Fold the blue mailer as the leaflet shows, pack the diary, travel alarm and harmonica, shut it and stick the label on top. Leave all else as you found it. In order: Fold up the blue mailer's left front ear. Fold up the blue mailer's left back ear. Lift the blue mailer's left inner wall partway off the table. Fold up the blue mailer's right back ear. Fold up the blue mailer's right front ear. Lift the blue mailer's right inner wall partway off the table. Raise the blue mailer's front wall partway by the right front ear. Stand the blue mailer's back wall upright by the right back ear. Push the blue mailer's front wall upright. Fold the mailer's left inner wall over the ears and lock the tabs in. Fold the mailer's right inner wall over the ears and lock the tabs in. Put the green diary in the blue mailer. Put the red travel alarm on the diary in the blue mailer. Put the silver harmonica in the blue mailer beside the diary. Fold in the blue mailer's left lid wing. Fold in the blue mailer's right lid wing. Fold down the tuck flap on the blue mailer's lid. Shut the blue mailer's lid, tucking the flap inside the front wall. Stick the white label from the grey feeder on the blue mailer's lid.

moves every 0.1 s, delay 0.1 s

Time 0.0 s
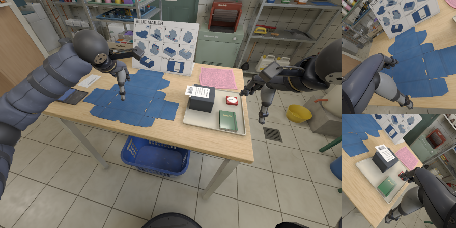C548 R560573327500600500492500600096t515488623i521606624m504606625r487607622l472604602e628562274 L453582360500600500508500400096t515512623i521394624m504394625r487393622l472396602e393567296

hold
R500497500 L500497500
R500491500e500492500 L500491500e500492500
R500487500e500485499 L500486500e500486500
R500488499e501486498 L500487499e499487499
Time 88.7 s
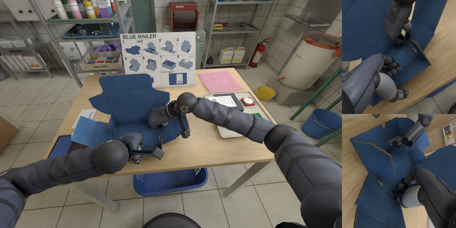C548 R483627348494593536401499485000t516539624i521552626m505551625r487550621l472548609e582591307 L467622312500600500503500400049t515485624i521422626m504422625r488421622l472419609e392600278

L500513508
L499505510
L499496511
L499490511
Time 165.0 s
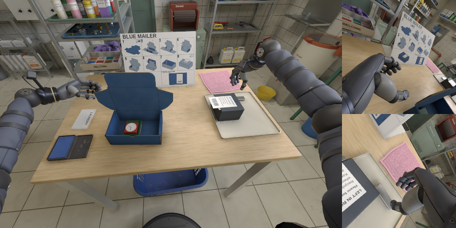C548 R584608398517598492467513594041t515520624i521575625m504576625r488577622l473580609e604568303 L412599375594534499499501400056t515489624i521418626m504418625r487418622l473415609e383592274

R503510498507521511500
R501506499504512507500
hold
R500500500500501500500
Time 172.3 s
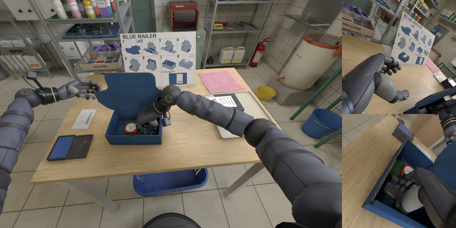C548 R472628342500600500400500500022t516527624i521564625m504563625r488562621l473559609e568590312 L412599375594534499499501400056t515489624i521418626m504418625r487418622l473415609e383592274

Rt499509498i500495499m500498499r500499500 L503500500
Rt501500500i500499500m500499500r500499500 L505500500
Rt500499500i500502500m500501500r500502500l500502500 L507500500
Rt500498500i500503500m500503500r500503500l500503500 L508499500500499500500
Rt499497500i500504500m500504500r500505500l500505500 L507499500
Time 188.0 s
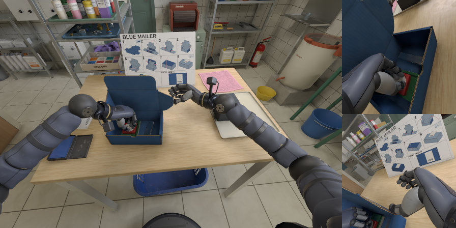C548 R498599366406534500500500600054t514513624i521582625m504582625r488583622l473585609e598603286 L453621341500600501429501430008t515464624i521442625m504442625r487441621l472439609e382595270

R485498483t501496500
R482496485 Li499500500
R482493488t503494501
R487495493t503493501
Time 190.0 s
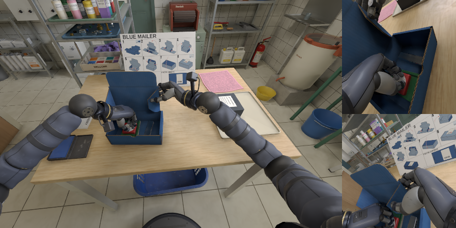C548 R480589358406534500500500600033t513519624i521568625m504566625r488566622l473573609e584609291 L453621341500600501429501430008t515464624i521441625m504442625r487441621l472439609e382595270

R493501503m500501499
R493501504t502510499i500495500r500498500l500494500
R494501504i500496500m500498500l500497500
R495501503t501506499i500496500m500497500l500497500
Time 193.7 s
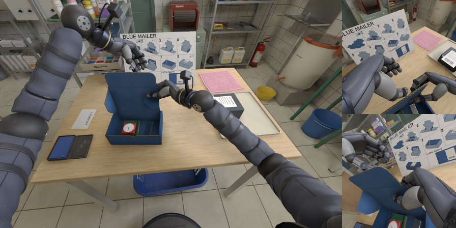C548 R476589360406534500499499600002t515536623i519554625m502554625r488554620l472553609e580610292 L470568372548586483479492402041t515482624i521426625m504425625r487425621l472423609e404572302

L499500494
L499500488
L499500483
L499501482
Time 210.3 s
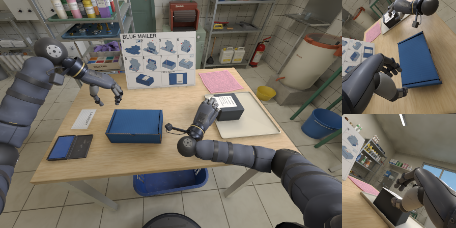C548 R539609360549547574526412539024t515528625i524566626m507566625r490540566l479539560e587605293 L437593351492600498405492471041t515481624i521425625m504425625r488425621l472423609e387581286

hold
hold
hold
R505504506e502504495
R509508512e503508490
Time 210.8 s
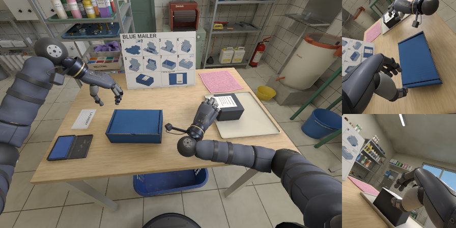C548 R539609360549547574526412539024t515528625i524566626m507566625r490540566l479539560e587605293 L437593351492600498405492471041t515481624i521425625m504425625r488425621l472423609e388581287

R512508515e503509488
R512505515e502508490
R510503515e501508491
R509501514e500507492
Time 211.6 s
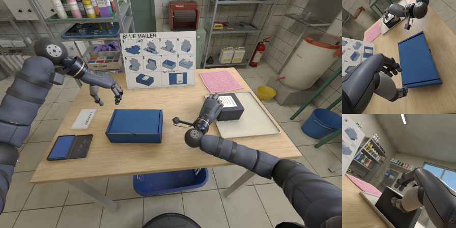C548 R547612371549547574526412539024t515528625i524566626m507566625r490540566l479539560e589609287 L437593351492600498405492471041t515481624i521425625m504425625r488425621l472423609e388581287

hold
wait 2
Rt500504500i500495500m500495500
Rt500505500i500494500
Rt500505500i500494500m500494500
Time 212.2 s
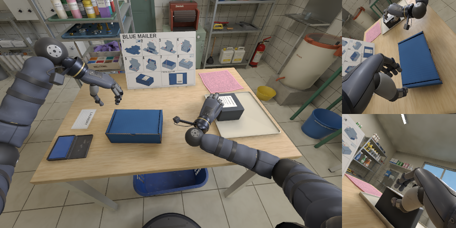C548 R548612372549547574526412539022t515528625i524566626m507565626r490540566l479539560e589609287 L437593351492600498405492471041t515481624i521425625m504425625r488425621l472423609e388581287

Rt500505500i500494500m500494500
Rt500505500i500494500m500494500
Rt500505500i500494500m500494500
Rt500505500i500493500m500494500
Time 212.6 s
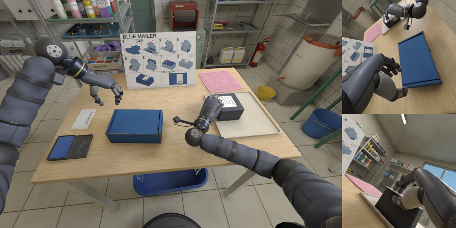C548 R548612371549547574526412539008t515535625i524558626m507558626r490540566l479539560e589609287 L437593351492600498405492471041t515481624i521425625m504425625r488425621l472423609e388581287

Rt500505499i500499499m500499499
Rt500503500i500498499m499498499
R500501500t500507498i499494498m499495498r500500499l500500499
Rt501511496i498490497m499492497r500500497l500500498
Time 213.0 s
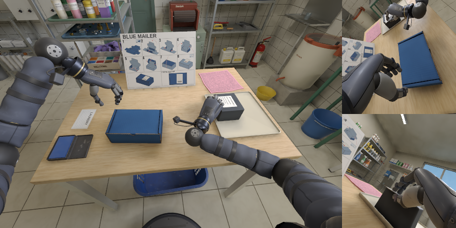C548 R548612372549547574526412539003t515538625i524556626m507556626r490540566l479539560e589609287 L437593351492600498405492471041t515481624i521425625m504425625r488425621l472423609e388581287

Rt501515494i497489496m499490495l500500497
Rt501513495i497489496r500500497
Rr500500497l501500497
Rr500500497
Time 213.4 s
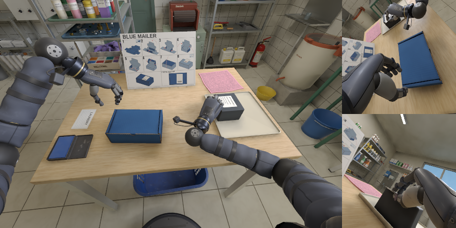C548 R548612372549546574526411538000t515540624i524554626m506555626r490540563l479539557e589609287 L437593351492600498405492471041t515481624i521425625m504425625r488425621l472423609e388581287

Rr500500497l501501498
Rr500500497l500500498
R500501500
R498496499r500501498l500500498
R496490499
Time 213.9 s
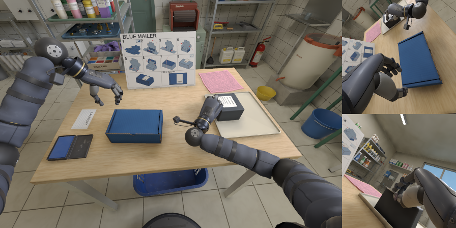C548 R548612372549546574526411538000t515540624i524554626m506554626r491539559l479539553e589609287 L437593351492600498405492471041t515481624i521425625m504425625r488425621l472423609e388581287

R493485499
R490480499i497490496m500496499r499501499l500501499
R488475499 L499500499
R488471499
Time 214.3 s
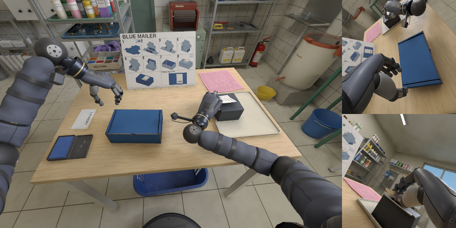C548 R545605371549547574526412539000t515541624i523551625m506552625r490541557l479540552e587609289 L437593351492600498405492471041t515481624i521425625m504425625r488425621l472423609e388581287

R487467499t502512495i499494497m500495497r500501499l500501499e487499509
R484466498500499500500e484501508
R479475493501496501500e486502506
R474485488502492502500m500495498r500502499e491502503
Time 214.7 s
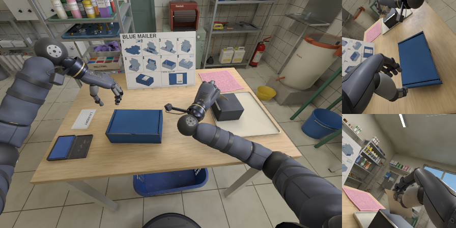C548 R538591370548547574526412540000t515541623i524551625m506552625r490542556l478541551e582608293 L437593351492600498405492471041t515481624i521425625m504425625r488425621l472423609e387581286

R467492482503483504500e501503496
R461494478503474507500e511503491
R458496475504468509500e518501488
R456497475505467509500e520499489
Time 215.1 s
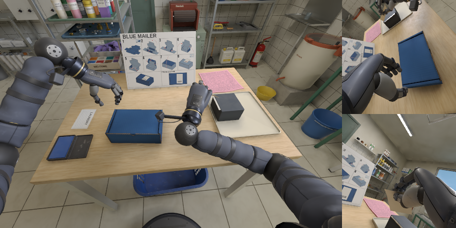C548 R522588363521547586521412543000t515541623i524551625m507552625r490543556l478542551e582609292 L437593351492600498405492471041t515481624i521425625m504425625r488425621l472423609e388581287

R456500476505469508500e516498492
R456501478504472508500e511498495
R456502480503474507500
R455503481503475507500
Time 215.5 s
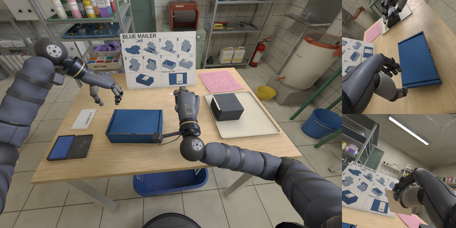C548 R501587353477541589512411544000t515541623i524551625m507552625r490543556l478542551e588609288 L437593351492600498405492471041t515481624i521425625m504425625r488425621l472423609e387581287

R454504482503476506500e496501502
R454505483503477506500e492501505
R456505485503479506500e490501506
R459505486503480505500e488502506
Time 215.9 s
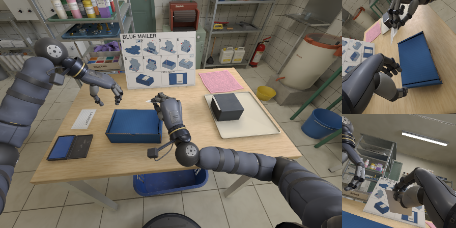C548 R481588345446533577505410543000t515541623i524551625m507552625r490543556l478542551e586609289 L437593351492600498405492471041t515481624i521425625m504425625r488425621l472423609e387581287

R464504488502483505500e488502505
R472504490501486504500e489501505
R484501494501492502500
R494501498
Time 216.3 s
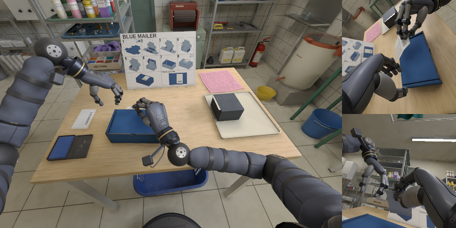C548 R466590340428527563501409541000t515541623i524551625m507552625r490543556l478542551e581610291 L437593351492600498405492471041t515481624i521425625m504425625r488425621l472423609e388581287

R499500500500499500500
hold
hold
R500504501500503501500
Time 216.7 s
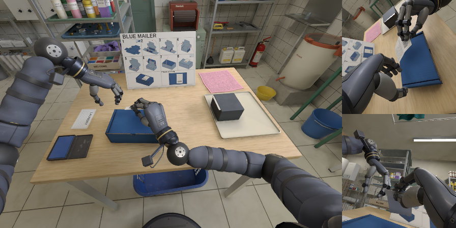C548 R465590339427527562501409541000t515541623i524551625m507552625r490543556l478542551e580610292 L437593351492600498405492471041t515481624i521425625m504425625r488425621l472423609e387581287

R500507501500505503500
R500509500500507504500
R500511500500508504500
R499512500500506503500
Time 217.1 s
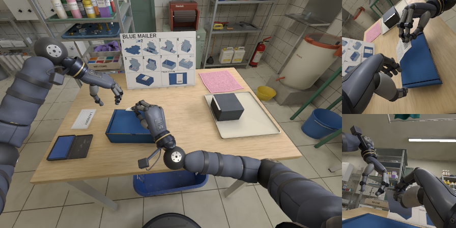C548 R466593340431524568508409540000t515541623i524551625m507552625r490543556l478542551e577613289 L437593351492600498405492471041t515481624i521425625m504425625r488425621l472423609e387581287

R499513500501504502500
R500514498
R500515496500501500500
R500515494
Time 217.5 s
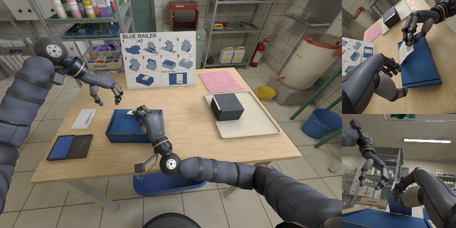C548 R465598340434522572512409539000t515541623i524551625m507552625r490543556l478542551e574617285 L437593351492600498405492471041t515481624i521425625m504425625r488425621l472423609e388581287

R500515492
R500514492e501502496
R500513493 L502500500
R500512495 L510502500500501501500
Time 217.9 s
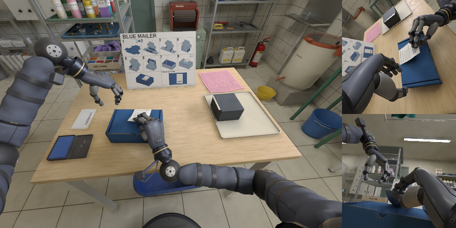C548 R465605337434522572512409539000t515541623i524551625m507552625r490543556l478542551e574619283 L437593351492600498405492471041t515481624i521425625m504425625r488425621l472423609e388581287

R500511496 L519504501499503503500
R500506498 L527505501499504503500
R501502499 L532505501499504503500
L533506501499505503500
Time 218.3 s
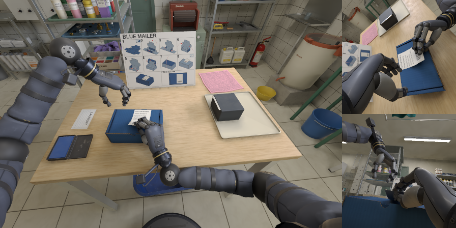C548 R465608335434522572512409539000t515541623i524551625m507552625r490543556l478542551e574620281 L445595351488599497404488475041t515481624i521425625m504425625r488425621l472423609e391582290

L531507501500505504500
L526509500500504503500
L520510500500503502500
L511516500
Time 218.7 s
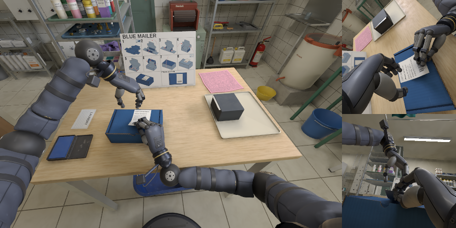C548 R465608335434522572512409539000t515541623i524551625m507552625r490543556l478542551e574620281 L457598351483599498403483481041t515481624i521425625m504425625r488425621l472423609e399582295

L504521500
L501524500500500500500
L500523500
L500519500
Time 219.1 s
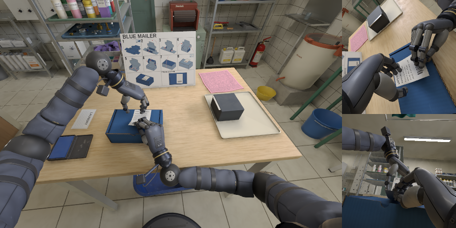C548 R465608335434522572512409539000t515541623i524551625m507552625r490543556l478542551e574620281 L460607352483598497403483482041t515481624i521425625m504425625r488425621l472423609e401586295

L500513500
L499510499
hold
hold
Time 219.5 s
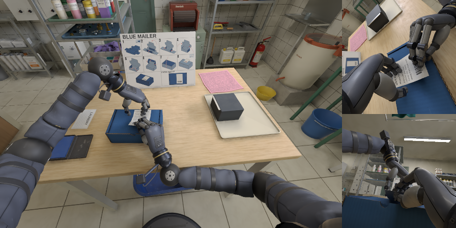C548 R465608335434522572512409539000t515541623i524551625m507552625r490543556l478542551e574620282 L460610352484599498403484482039t515481624i521428625m504426625r488425621l472423609e401588294

R499498501t501506498i499497499m499497499 Li501496501
R500497501t501500500i500500501m500499500
R500496502t500498500i500502500m500502500 Li501495501m499498501
R499496502t500497500i500503500m501503500
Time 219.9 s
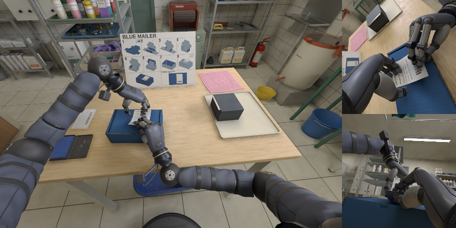C548 R465608336434522572512409540000t515539624i524552626m507552625r490543556l478542551e574620282 L460610352484599498403484482039t515481624i521428625m504426625r488425621l472423609e401588294

Rt500497500i501507501m500505500 Li501494502
R500499500t501492500i500510500m500510500r500499502l500499501
R500500497t501491500r500496504l500498505 Li501493502
R499501495t502491500r500499505l500499504 Lm500498501
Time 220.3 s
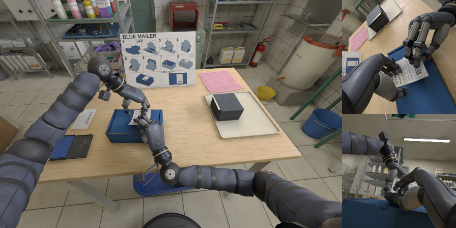C548 R465607336434522572512409539012t514533624i524560626m507560625r490543557l478541551e574620282 L460609352484599498403484482039t515481624i521428625m503426625r488425621l472423609e401588294

R499501492t502494500i500502500r500499503l501498504
R499501488t503496500i500501500r500501504l501499504 Li500492501
R499502485t504496500l501499504
R499503483t506497501r500501503l500501503 Li500491501m500497501
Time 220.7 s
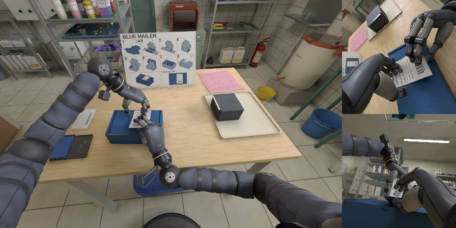C548 R465606333435522572513409539020t511528624i524563625m507563625r490541562l479539557e574620281 L460609352485599498403484482039t515481624i522427625m504426625r488425621l472423609e401588293

R499504480t507496501r500500502l500500502 Li499491501
R498504477t508496501l500500501e501504491
R498504476r500499501e500505491 Lm500498501
R498503479t507497500r500499501e500505491 L497509502
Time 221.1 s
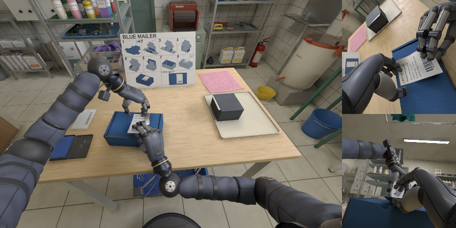C548 R465607326434522572512409539021t514527624i524563625m507563625r490541565l478539560e574622278 L460610352485599498403485483041t515481624i522425626m504424626r488425621l472423609e400588294

R500502487t504499500e500503494
Rt498503500
Rt496505500 Li499493500
Rt496504500
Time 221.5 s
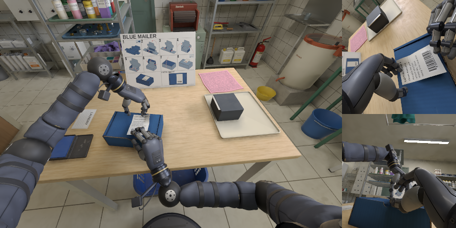C548 R465608321434522572512409539021t518527625i524563625m507563625r490540566l478539560e574623276 L460609352485599498403485483041t515481624i521425626m504424626r488425621l472423609e400588294

hold
Rt499501500 Li499493501m501500500
R499502503
R499503504
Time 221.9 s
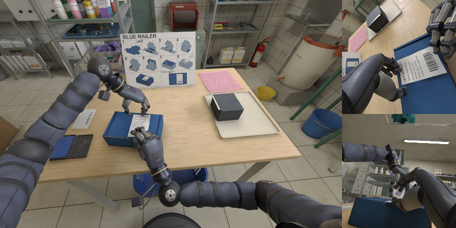C548 R465608321434522572512409539018t515530624i524563625m507563625r490540566l478539560e574623276 L460609352485599498403485483041t515481624i521425625m504425625r488425621l472423609e400588294

hold
Lm499500500
Li499494501
hold
R503499501500499500500 L498506501
R511496499500496500500 L498498501
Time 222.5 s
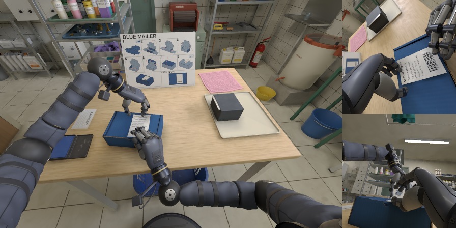C548 R465608322434522572512409539018t515530625i524563625m507563625r490540566l478539560e574623276 L460609352485599498403485483041t515481624i521425625m504425625r488425621l472423609e400588294

R520494497499493500500 L498493494499501502500
R527492495499491500500 L499492480500505501500i499497501
R530489492500490500500 L499495468500506501500i501504500
R530488491501489500500 L498501465500504501500i501506499
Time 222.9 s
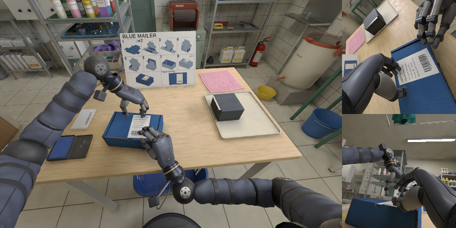C548 R474605319427523564508409541018t515530625i524563625m507563625r490540566l478539560e585619276 L459607346483599498402483487044t515481624i520419626m504425625r488425621l472423609e399588292

R530489493500489500500e542469503 L497506472
R529490495500489500500 L498512486
R527491495500490501500 L500509495
R523492495500491501500 L500496494
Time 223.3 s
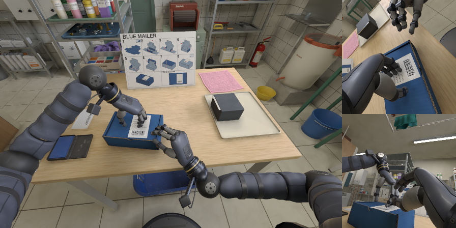C548 R486600315417523552501409541018t515530624i524563625m507563625r490540566l478539560e603606277 L459610337483598499402483489040t515481624i521426625m504425625r488425621l472423609e394591286

R517494496500493500500 L498491487
R508497498 L497494478
L497503476
L498510486
